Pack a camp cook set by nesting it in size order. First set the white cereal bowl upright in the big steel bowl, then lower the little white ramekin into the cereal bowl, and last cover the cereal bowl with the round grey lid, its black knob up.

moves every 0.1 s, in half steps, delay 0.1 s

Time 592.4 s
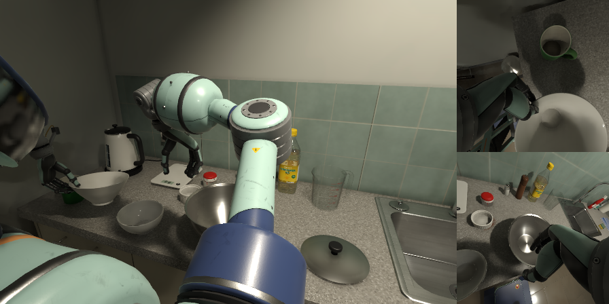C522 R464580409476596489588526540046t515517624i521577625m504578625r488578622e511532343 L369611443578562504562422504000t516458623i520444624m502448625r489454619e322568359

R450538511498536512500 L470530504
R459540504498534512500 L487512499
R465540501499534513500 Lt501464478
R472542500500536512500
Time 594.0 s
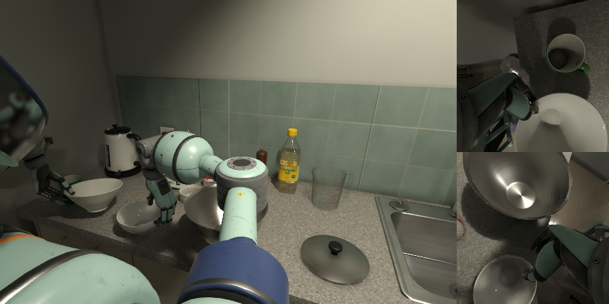C522 R446616415451581532568559456045t515517624i521577625m504577625r488578622e507560349 L362619445578562508562422506000t516458623i520444624m502448625r489454619e321570358

R499500495502502501500
hold
L499496495502500497500
hold
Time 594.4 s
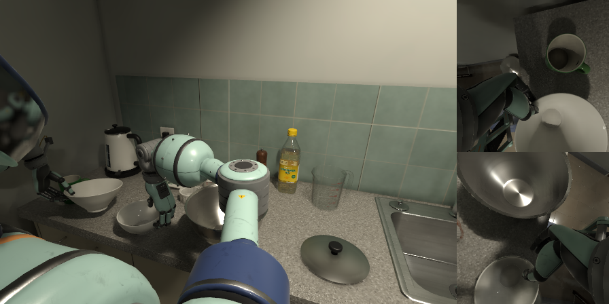C522 R445618414452580536564560453045t515517624i521577625m504577625r488578622e507560349 L362619445578562508562422506000t516459623i520444624m502448625r489454620e321570358

hold
hold
Lt499464479m503515491
R499496493
R500496491 L501496494
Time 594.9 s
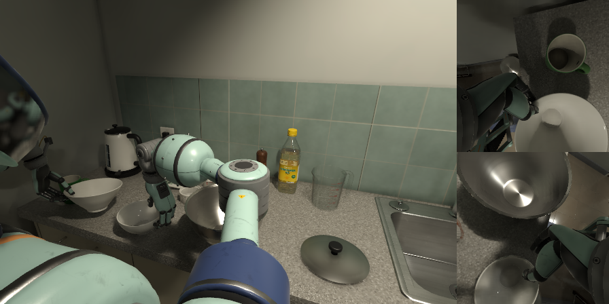C522 R445618415452580536565560453045t515517624i521577625m504577625r488578622e507560349 L362620445578562508562422506000t515459623i520444624m503447625r489454620e321569358

Lm501514492
Lt499464478m501513493
hold
Lm498512494
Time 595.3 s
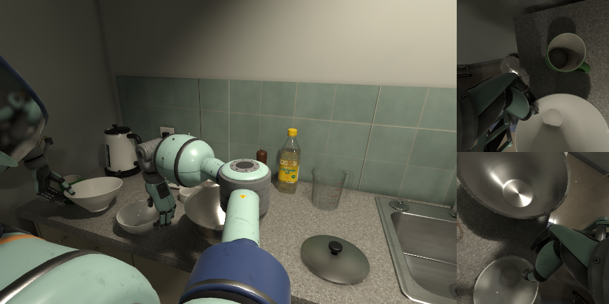C522 R446618414452580536565560453045t515517624i521577625m504577625r488578622e508560349 L362620445578562508562422506000t515459623i520445624m508446625r488453620e321569357

R496504495t500503500i500497500m500497500r500497500 Li499522489m496511495r500503498
R487520495t500505500i500495500m500495500r500495500
R481534496i500495500r500495500 Li499523488m500514492
R482542499t500504500i500495500m500495500r500495500
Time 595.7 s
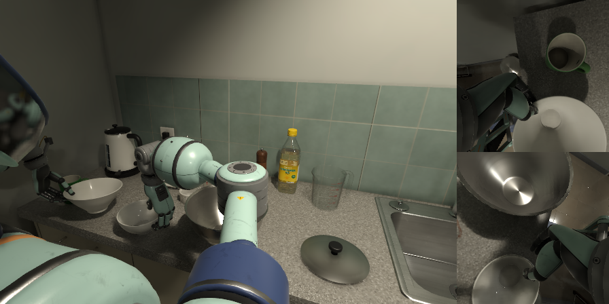C522 R444621414452580536564560453039t515520624i521574625m504574625r488575622e507561349 L362620445578562508562422506000t514459623i521445624m504446626r488452620e321569357

R486542501t500504500i500495500m500495500r500495500 Lt501464479m501515492
R490536501i500495500m500495500r500495500
R494524499t500504500i500495500m500495500r500495500
R498510496t500504500i500495500m500495500r500495500
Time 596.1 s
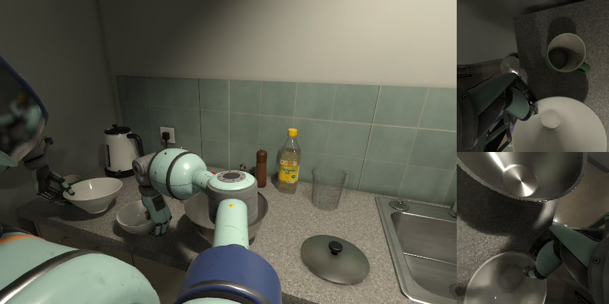C522 R441629416452580536565560453029t515524624i521568625m504568625r488569622e502566349 L362620445578562508562422506000t514459623i521445624m503447625r488452620e321569357

Rt500504500i500495500m500495500r500495500 Lm502515492
R499498493t499504500i500495500m500495500r500495500
Rt499504500i500495500m500495500r500495500
Rt500505500i500494500m500495500r500495500 Lt501464479i498522489m500514493r501504498
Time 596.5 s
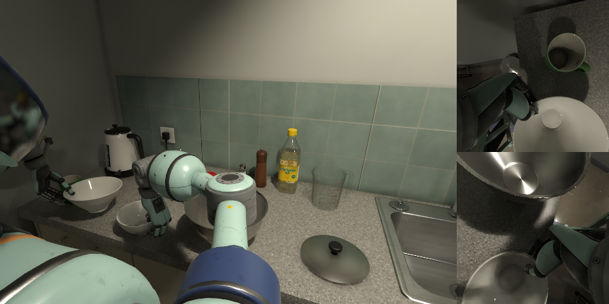C522 R441630415452580536565560453019t515528624i521562626m504562625r488563622e502567349 L362620445578562508562422506000t514459623i522446624m505446626r488452620e321569357

Rt500505500i500499500m500495500r500495500
Rt500505500m500495500r500495500
Rt500505500m500495500r500494500
Rt500505500m500500499r500494500 Lt502464479i499523488m500514492r501504498
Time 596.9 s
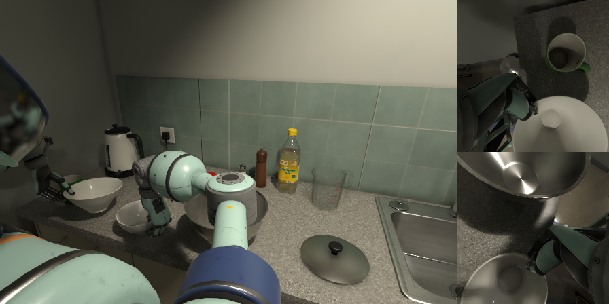C522 R441630415452580536565560453010t515534624i521560626m504558626r488556622e502567349 L362620445578562508562422506000t514459623i520445624m505446626r488452620e321569357

Rt500505499i500496499m500497499r500497500
Rt502521491i499486495m500492496 Lm502515491
Rt505536481i499478490m501486493 Lm504516491
hold
